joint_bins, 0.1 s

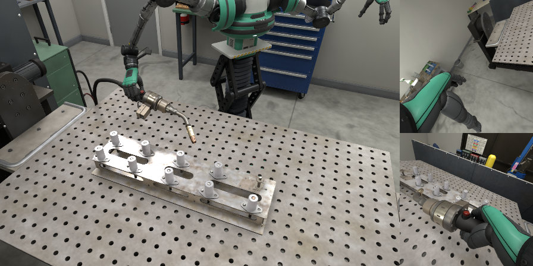R joints -20 121 -96 103 95 68 60, 58 -639 198, 31 22 -92, 71 -70 7, 8, tips 19 41 122, 19 73 125, 3 55 124, -13 63 121, -27 65 109. L joints 17 56 34 114 64 -111 3, 367 466 459, 0 0 -100, -100 0 0, 96, tips 15 12 123, 21 -106 124, 4 -106 125, -13 -107 122, -28 -104 102. Torso joints 441. Base. Camera 1149 -982 916, -66 39 -64, 52 86 0

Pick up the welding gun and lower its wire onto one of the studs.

128 128 128 128 128 128 128 0 128 128 128 128 128 128 128 128 128 128 128 128 128 128 128 128 128 128 128 128 128 128 255 128 128 128 128 128 128 128 128 128 128 128 128 128 128 128 128 128 128 128
